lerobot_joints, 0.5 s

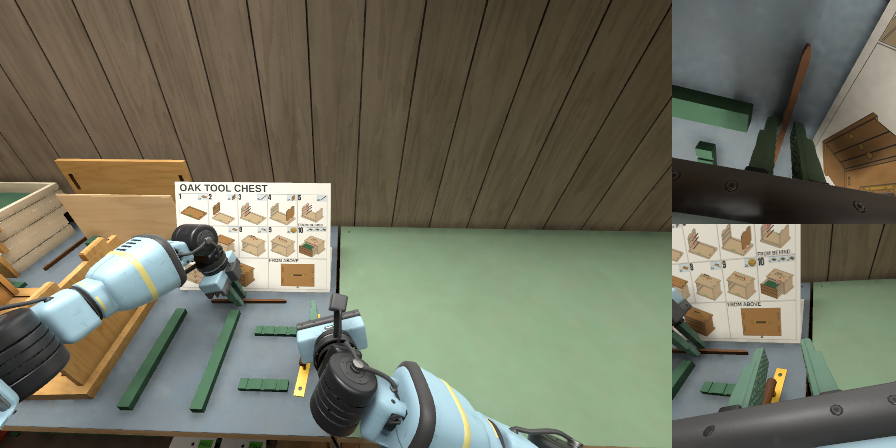R joints 48 11 -69 113 -24 -80 56, 477 38 138, 91 19 -36, 24 -97 10, 36. L joints 75 35 -66 61 -99 78 -68, 579 275 19, 0 -27 -96, 100 3 0, 16. Torso joints 490. Base. Head 2 36. Camera 138 3 589, 81 3 -59, 4 -100 0
{"right_j1.pos": 48.0, "right_j2.pos": 11.1, "right_j3.pos": -69.1, "right_j4.pos": 113.3, "right_j5.pos": -24.1, "right_j6.pos": -79.9, "right_j7.pos": 56.0, "right_grip.pos": 33, "left_j1.pos": 75.5, "left_j2.pos": 35.0, "left_j3.pos": -66.4, "left_j4.pos": 60.9, "left_j5.pos": -98.7, "left_j6.pos": 78.1, "left_j7.pos": -68.1, "left_grip.pos": 14, "t1.pos": 489.6, "forward.pos": 0.0, "left.pos": 0.0, "turn_left.pos": 0.0, "pan.pos": 2.1, "tilt.pos": 35.9}

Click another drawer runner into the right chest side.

{"right_j1.pos": 48.1, "right_j2.pos": 11.1, "right_j3.pos": -69.1, "right_j4.pos": 113.2, "right_j5.pos": -24.1, "right_j6.pos": -79.8, "right_j7.pos": 56.1, "right_grip.pos": 33, "left_j1.pos": 75.0, "left_j2.pos": 34.5, "left_j3.pos": -66.5, "left_j4.pos": 60.1, "left_j5.pos": -99.0, "left_j6.pos": 77.3, "left_j7.pos": -68.5, "left_grip.pos": 14, "t1.pos": 489.7, "forward.pos": -0.1, "left.pos": 0.1, "turn_left.pos": 0.0, "pan.pos": 2.0, "tilt.pos": 35.9}
